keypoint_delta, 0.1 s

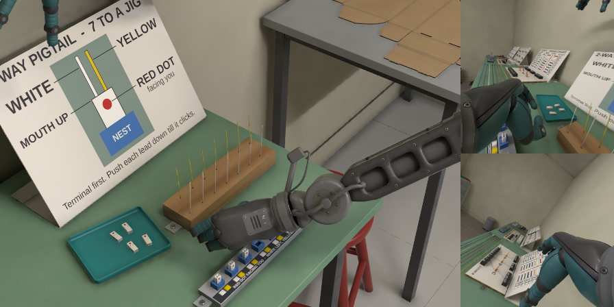R -309 536 898, -27 91 -31, -61 -41 -68, 96, tips 15 -12 123, 21 106 124, 4 106 125, -13 107 122. L -50 867 841, -57 67 47, 76 21 62, 8, tips 18 -31 107, 18 -63 108, 6 -43 74, -10 -40 66. Base. Camera 941, -1 64 77, 100 1 0

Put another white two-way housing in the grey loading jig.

R500500500500500500500500500t500500500 L443485529533538467524537464t500500500i500500500m500500500r500499500 B500500500
